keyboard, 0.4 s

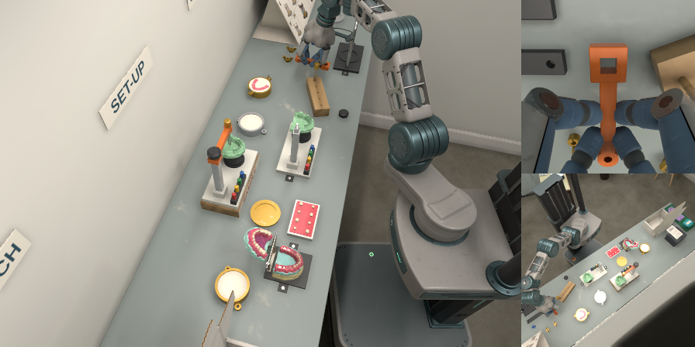R 172 881 1117, -19 98 7, -86 -13 -49, 17, tips 0 -18 154, 18 0 155, 0 18 156, -18 0 156. Base. Camera 947, 0 82 58, 100 0 0

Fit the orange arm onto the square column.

> d19 r90 s32 i12 e6 j7 x15
